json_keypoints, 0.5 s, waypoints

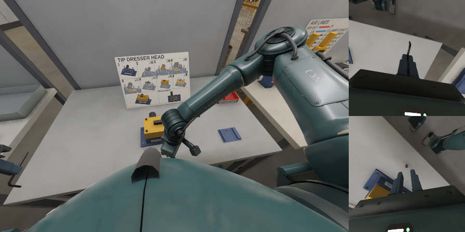R 301 -46 925, 0 0 -100, -82 57 0, 20. L 277 422 1048, 0 0 -100, 0 100 0, 4. Base. Head -10 50. Camera 105 -13 1398, 63 -11 -77, -17 -99 0
{"right": {"points": [300.9, -46.0, 1045.3, 317.4, -57.1, 925.2, 284.4, -34.0, 925.3]}, "left": {"points": [277.0, 422.9, 1167.9, 276.5, 434.3, 1047.9, 276.6, 410.6, 1048.0]}, "base": [0.0, 0.0, 0.000], "head": [-0.173, 0.873]}

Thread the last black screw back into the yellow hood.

{"right": {"points": [300.1, -45.7, 1006.1, 320.6, -47.4, 886.2, 280.4, -44.0, 886.1]}, "left": {"points": [277.1, 423.1, 1168.2, 276.6, 432.8, 1048.1, 276.7, 412.5, 1048.2]}, "base": [0.1, 0.1, 0.000], "head": [-0.175, 0.872]}
